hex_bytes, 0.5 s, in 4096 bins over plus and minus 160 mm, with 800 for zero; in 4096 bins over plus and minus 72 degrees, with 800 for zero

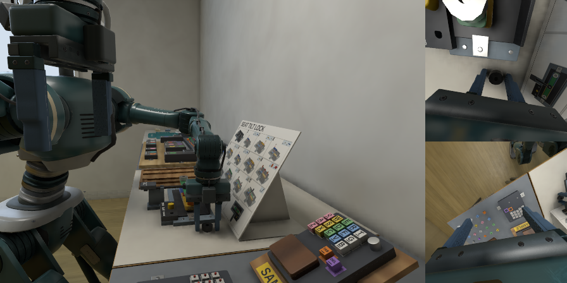R -157 35 304, 0 100 0, 9 0 100, 110. L -11 319 652, -1 100 -1, 100 1 10, 40. Base. Camera 332, 0 15 99, 100 -1 0

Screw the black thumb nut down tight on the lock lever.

8008008008008008000008007FE7808008007C7FFA800800800
